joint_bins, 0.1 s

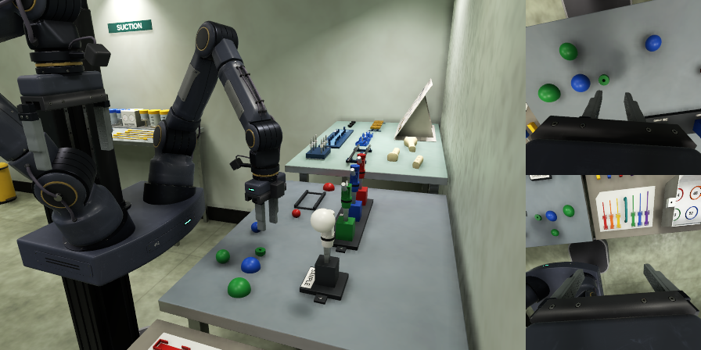R joints -32 -19 -22 101 -27 100 7, 271 -331 1159, 0 0 -100, 0 -100 0, 110. L joints -32 42 -10 102 -16 46 22, 433 46 887, 0 0 -100, 25 97 0, 40. Torso joints 500. Base. Camera 769 -735 1294, -38 87 -31, 92 39 -4

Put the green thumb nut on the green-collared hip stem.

128 128 128 128 128 128 128 255 124 132 126 130 131 124 141 93 128 128 128 128
